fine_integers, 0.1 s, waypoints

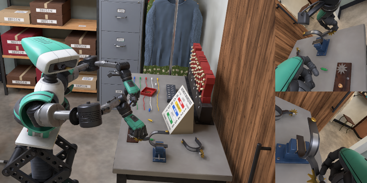R 511 -118 110, 7 -3 -100, 80 -60 8, 2, tips 12 34 107, 19 58 108, 6 43 65, -10 41 58, -21 40 52. L 460 136 176, -1 0 -100, -58 82 1, 34, tips 15 -13 109, 15 -81 110, 6 -43 74, -10 -40 66, -21 -39 60. Base. Camera 439 -1521 1033, 3 91 -42, 100 -2 5
51080,-11824,11034,27552,13766,724,214,1181,3379,10650,1934,5847,10778,614,4339,6530,-1001,4099,5776,-2121,4021,5231,46049,13563,17638,9473,-29894,-88,3416,1530,-1283,10940,1535,-8061,11046,618,-4337,7383,-1005,-4028,6582,-2148,-3870,5958,0,0,0

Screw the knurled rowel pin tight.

50899,-11678,10887,29694,7702,423,0,2129,5482,9271,2220,3947,9491,614,4439,6330,-1001,4199,5576,-2095,4082,5159,46053,13519,17711,9336,-29947,-61,3459,1475,-1317,10952,1489,-8063,11052,619,-4338,7394,-1015,-4097,6504,-2085,-3897,5899,27,-48,5
